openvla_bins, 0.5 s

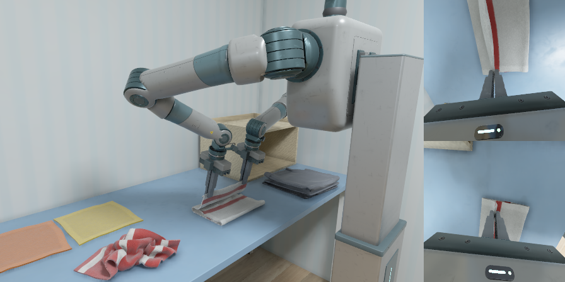R 143 182 1349, -17 91 37, 68 38 -63, 4. L -12 213 1198, -17 91 37, 68 38 -63, 4. Base. Camera 563, 1 -98 -22

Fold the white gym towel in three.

159 164 103 142 126 141 4 159 164 103 140 125 142 3 128 128 128
